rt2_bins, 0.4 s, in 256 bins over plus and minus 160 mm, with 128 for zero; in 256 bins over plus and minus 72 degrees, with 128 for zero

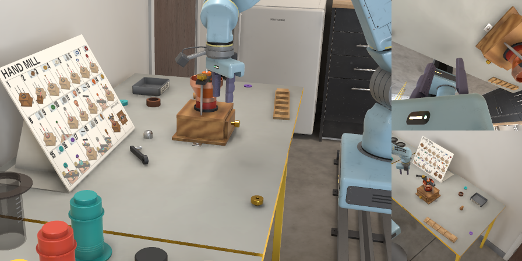R 490 180 938, 0 0 -100, 72 -70 0, 43. Base. Camera 230 1432 1312, 23 -91 -35, -97 -25 2

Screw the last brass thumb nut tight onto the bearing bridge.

0 95 193 93 128 128 176 102 128 128 128
